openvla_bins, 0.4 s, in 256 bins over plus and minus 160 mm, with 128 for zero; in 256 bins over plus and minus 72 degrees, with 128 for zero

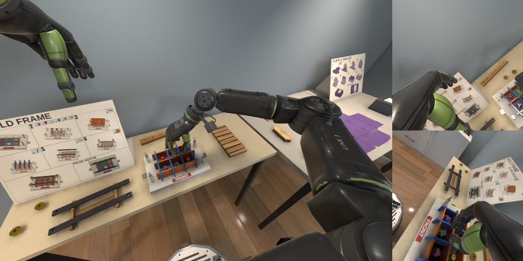R -64 75 529, 1 74 68, -96 19 -19, 11, tips 15 34 124, 24 60 125, 6 60 126, -10 40 66, -22 39 59. L -245 -100 290, 0 74 68, 29 65 -71, 96, tips 15 12 123, 21 -106 124, 4 -106 125, -13 -107 122, -28 -104 102. Base. Camera 547, 0 -74 -68

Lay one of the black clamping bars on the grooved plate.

128 128 128 128 128 128 30 128 128 128 128 128 128 128 128 128 128 128 128 128 128 128 128 128 128 128 128 128 255 128 128 128 128 128 128 128 128 128 128 128 128 128 128 128 122 221 120
